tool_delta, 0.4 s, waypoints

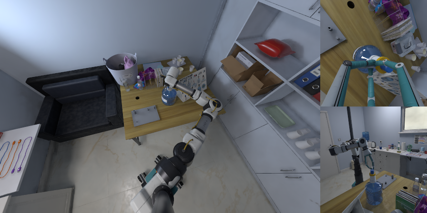R 71 798 764, -9 89 45, 73 -25 64, 1, tips 0 1 197, -1 9 198, -8 -6 197. Base. Head -43 57. Camera 1126, 0 85 53, 100 0 0

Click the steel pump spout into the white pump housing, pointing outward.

R498499504500500500506t500507498i491484493m516502496 B500500500
